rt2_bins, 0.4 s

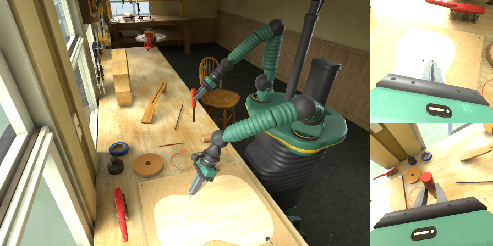R 498 -220 299, 70 -1 -71, -15 -98 -13, 25. L 675 298 138, 44 10 -89, 3 -99 -10, 4. Base. Camera 882 898 895, -23 -81 -55, -96 28 0

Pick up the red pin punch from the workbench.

0 123 140 134 104 127 154 255 142 162 89 110 128 165 255 128 128 128
